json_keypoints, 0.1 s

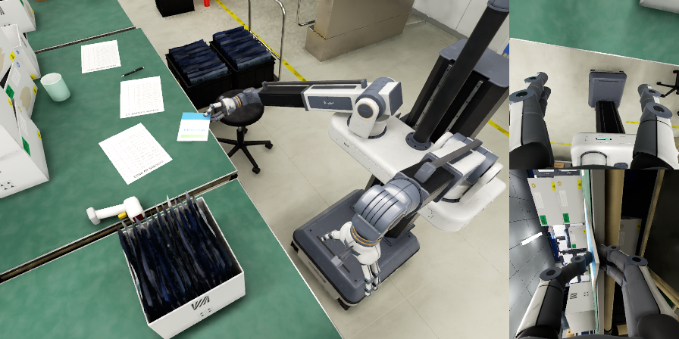R 440 -772 2, 99 -10 -12, -12 1 -99, 0, tips 0 -9 145, 12 8 146, -12 8 146. L 571 194 328, 0 0 -100, 0 -100 0, 126, tips 0 75 145, 12 -74 147, -12 -74 147. Camera 914 295 1046, -36 -50 -79, -82 58 0
{"right": {"points": [321.4, -759.8, 16.1, 441.2, -771.8, 12.2, 438.9, -771.6, -7.7], "thumb": [0.0, -9.2, 145.2], "index": [11.5, 7.9, 146.4], "middle": [-11.5, 7.9, 146.4]}, "left": {"points": [570.8, 193.3, 448.3, 570.7, 120.7, 328.1, 570.7, 266.8, 328.6], "thumb": [0.0, 75.2, 145.4], "index": [11.5, -74.1, 146.5], "middle": [-11.5, -74.1, 146.5]}}

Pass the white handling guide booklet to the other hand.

{"right": {"points": [321.3, -759.8, 16.3, 441.0, -771.8, 12.3, 438.7, -771.6, -7.6], "thumb": [0.0, 2.9, 139.4], "index": [11.5, -0.4, 142.9], "middle": [-11.5, -1.0, 142.7]}, "left": {"points": [570.6, 193.2, 448.8, 570.6, 120.5, 328.6, 570.6, 266.6, 329.1]}}
